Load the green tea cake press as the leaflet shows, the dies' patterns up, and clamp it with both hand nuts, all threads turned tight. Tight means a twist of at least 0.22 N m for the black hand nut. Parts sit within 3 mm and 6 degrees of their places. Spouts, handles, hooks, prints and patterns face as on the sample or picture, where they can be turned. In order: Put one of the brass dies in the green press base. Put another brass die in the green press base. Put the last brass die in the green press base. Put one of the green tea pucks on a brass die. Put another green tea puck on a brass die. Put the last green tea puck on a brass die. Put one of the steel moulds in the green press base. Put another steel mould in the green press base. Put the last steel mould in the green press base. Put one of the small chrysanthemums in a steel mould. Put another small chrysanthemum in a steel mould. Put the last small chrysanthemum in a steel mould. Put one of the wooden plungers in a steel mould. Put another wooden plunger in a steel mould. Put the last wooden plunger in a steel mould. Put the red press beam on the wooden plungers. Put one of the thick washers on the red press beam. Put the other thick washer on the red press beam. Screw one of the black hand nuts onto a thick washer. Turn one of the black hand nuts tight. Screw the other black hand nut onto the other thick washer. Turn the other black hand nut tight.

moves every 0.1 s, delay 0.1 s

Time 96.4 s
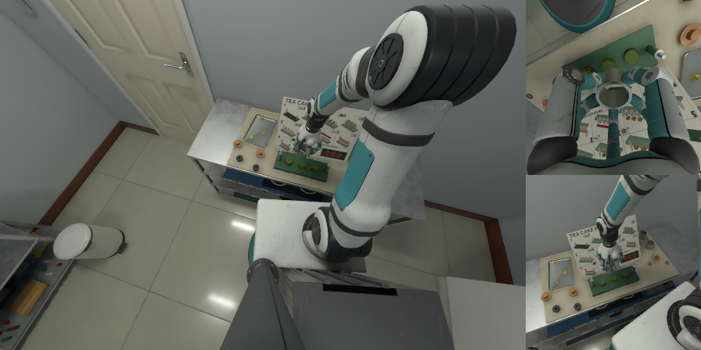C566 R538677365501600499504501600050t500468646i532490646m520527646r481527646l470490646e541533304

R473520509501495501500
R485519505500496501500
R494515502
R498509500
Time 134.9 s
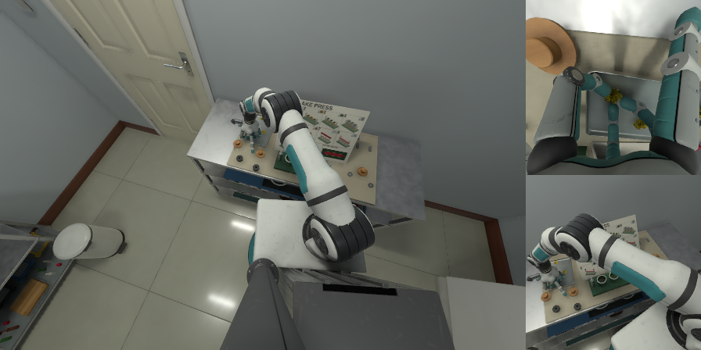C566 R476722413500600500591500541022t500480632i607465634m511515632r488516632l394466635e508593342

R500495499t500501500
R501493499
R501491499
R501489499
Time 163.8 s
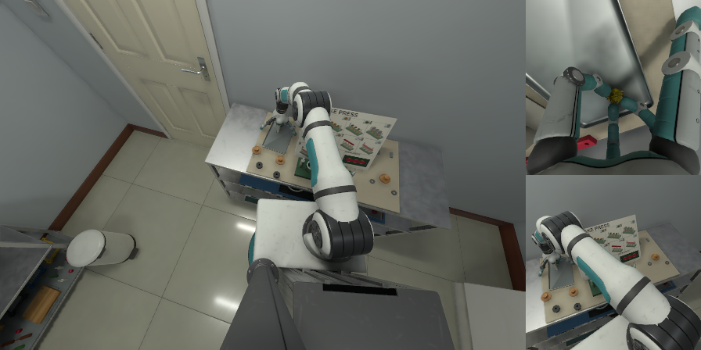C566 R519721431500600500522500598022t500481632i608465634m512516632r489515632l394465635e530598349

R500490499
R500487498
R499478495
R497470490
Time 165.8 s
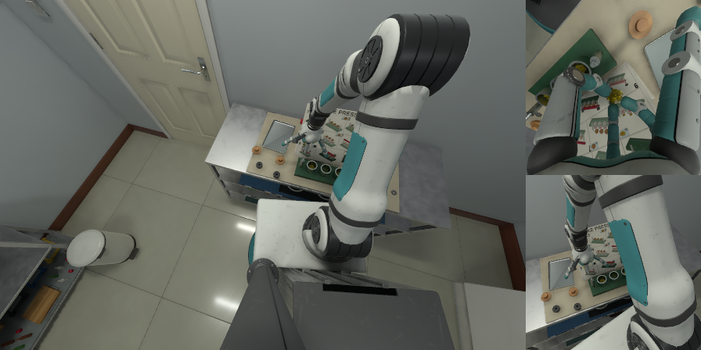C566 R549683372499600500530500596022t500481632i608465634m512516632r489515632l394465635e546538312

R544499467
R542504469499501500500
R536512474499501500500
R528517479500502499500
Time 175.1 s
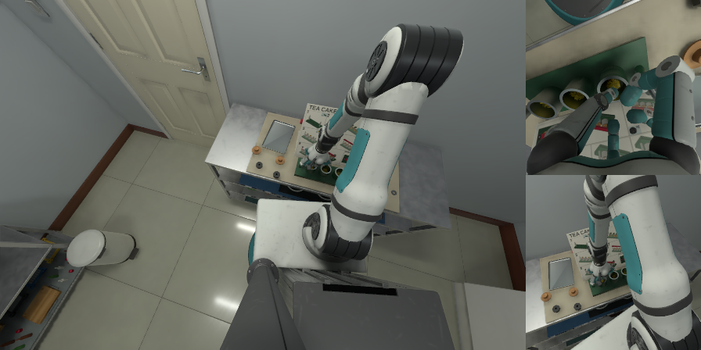C566 R559700357500600500499500600021t500499647i526492608m516522608r484522608l474492608e552543318

R500473499t500501499
R501474499
R501478499
R501484500
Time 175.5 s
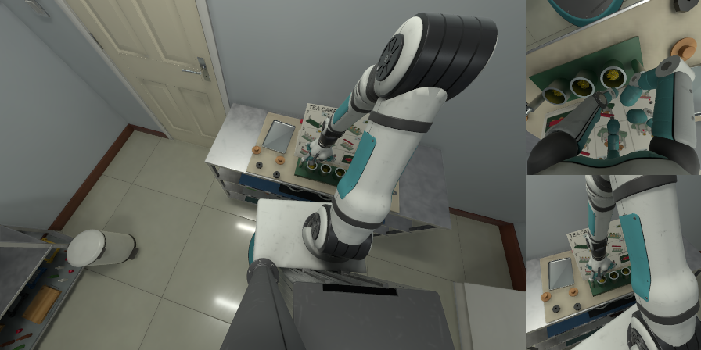C566 R559690357500600500499500600020t500500646i526492608m516522608r484522608l474492608e551538312

R500492500
R500497499
hold
R501499499
hold
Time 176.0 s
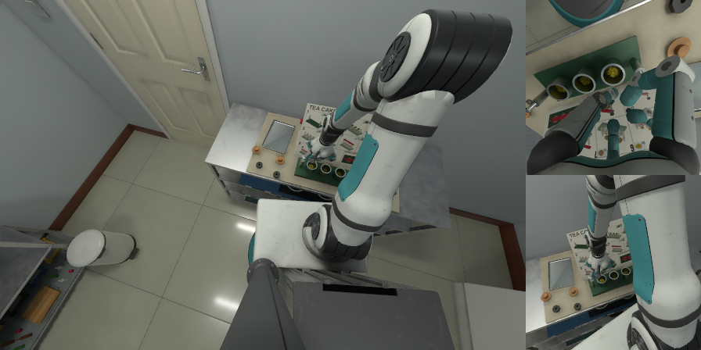C566 R559687357500600500499500600020t500500646i526492608m516522608r484522608l474492608e550536308

hold
R507490497500504500500
R515481494500509500500
R527481490500513500500
R537489486500515500500
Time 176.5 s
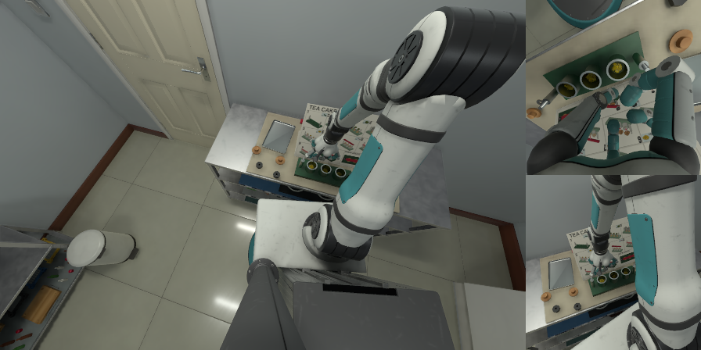C566 R563682356500600500507500600020t500500646i526492608m516522608r484522608l474492608e551534305

R543499485500516500500
R545507484500516500500
R543514485500516499500
R538518486500515499500
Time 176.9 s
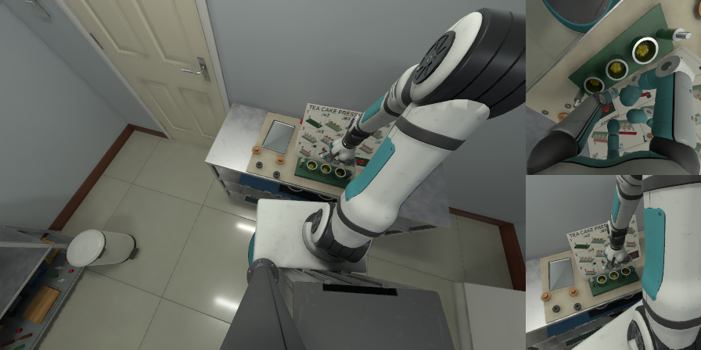C566 R584684349499600500534500594020t500500646i526492608m516522608r484522608l474492608e561534302

R530520489500514499500
R522521491500512500500
R513519494500508500500
R507516497500506499500
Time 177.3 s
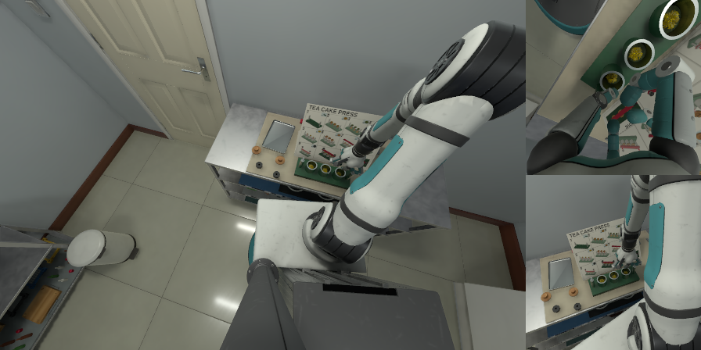C566 R593693346499600500549500587020t500500646i526492608m516522608r484522608l474492608e570539307

R502515499
R500516499
R499520499
R500521499500500500500
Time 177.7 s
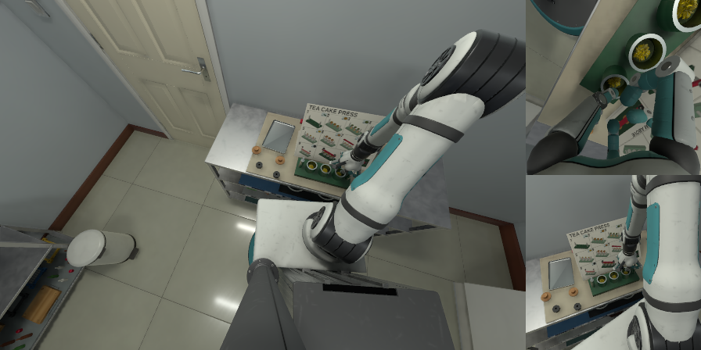C566 R594701346500600500552500585020t500500646i526492608m516522608r484522608l474492608e573544312

R500517499
R500511499
hold
R500501499
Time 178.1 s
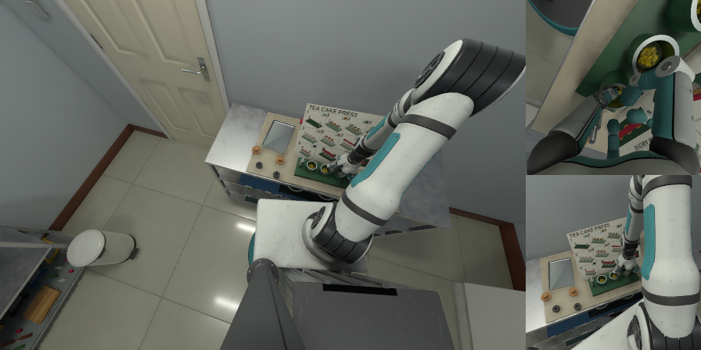C566 R594706345500600500552500585021t500501646i526492608m516522608r484522608l474492608e575548315

R502500501
R503500502t500499501
R502500502
Rt500498501
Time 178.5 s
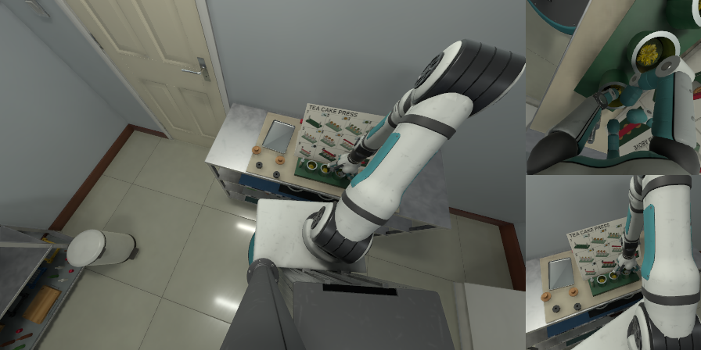C566 R595706346500600500552500585021t500501646i526492608m516522608r484522608l474492608e575549315

hold
Rt500498501
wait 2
R500491499t500498501
R500482499
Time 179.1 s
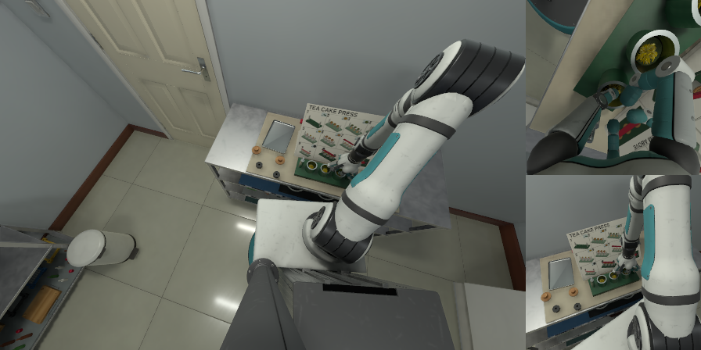C566 R595706346500600500552500585021t500500646i526492608m516522608r484522608l474492608e575549315

R499475498
R499474499t500501500
R500473500
R500474500
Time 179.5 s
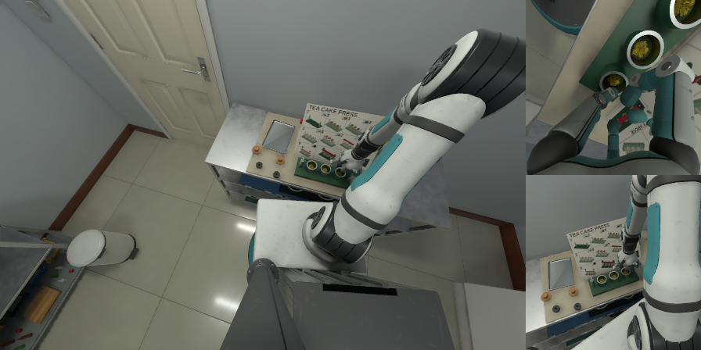C566 R595696347500600500552500585021t500499647i526492608m516522608r484522608l474492608e572542310

R499478499
R499484499
R500491499
hold
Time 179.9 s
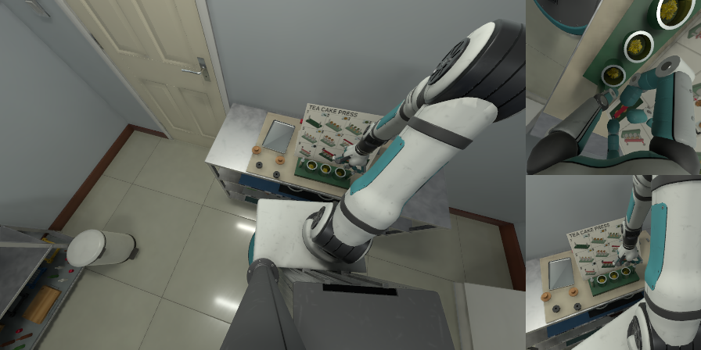C566 R595688347500600500552500585020t500500647i526492608m516522608r484522608l474492608e568537304

hold
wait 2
Rt500495502i501500504m500501504r500501505l499500504
Rt500479507i509497521m505508521r494507522l491497521
Rt500445509i532490537m520527537r480527537l468490537
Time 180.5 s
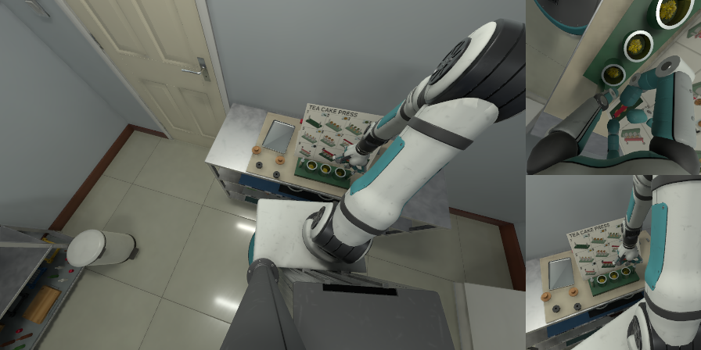C566 R595687347500600500552500585023t500497648i526492611m516522611r484523611l474492611e568537303

Rt500424500i547485533m529540533r471540533l453484533
Rt500434493i550484517m531542517r470542517l450483517
Rr480527503l468489503
Rt500484494
